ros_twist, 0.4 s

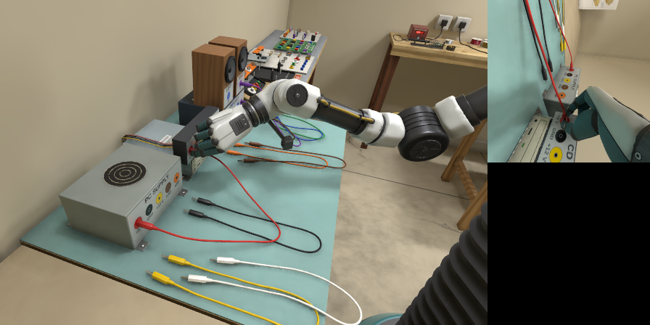R 695 -340 84, 76 -33 -57, 44 89 7, 0, tips 14 35 124, 17 56 125, 7 45 63, -10 43 56, -22 42 51. Base. Camera 677 229 464, -13 -80 -59, -99 11 6

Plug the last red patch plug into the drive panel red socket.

twist: {linear: {x: -0.047, y: 0.055, z: 0.049}, angular: {x: 0.00, y: 0.00, z: 0.00}}
gripper: {position: 0.008}
thumb: {thumb_x: 0.002, thumb_y: -0.014, thumb_z: 0.001}
index: {index_x: -0.002, index_y: 0.018, index_z: 0.001}
middle: {middle_x: 0.000, middle_y: 0.000, middle_z: 0.005}
ring: {ring_x: 0.001, ring_y: -0.004, ring_z: 0.005}
little: {little_x: -0.001, little_y: -0.003, little_z: 0.003}
cmd_vel: {linear: {x: 0.001, y: 0.000}, angular: {z: 0.000}}
